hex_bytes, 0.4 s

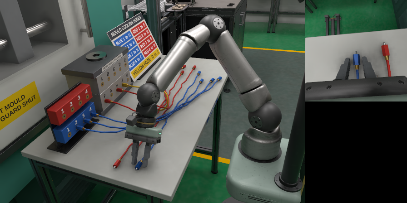R -93 648 684, -20 86 -46, -92 0 40, 29. Base. Camera 664, -4 52 85, 100 8 0

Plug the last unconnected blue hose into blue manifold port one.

8007FF8007E97FF7F2FFF800800800
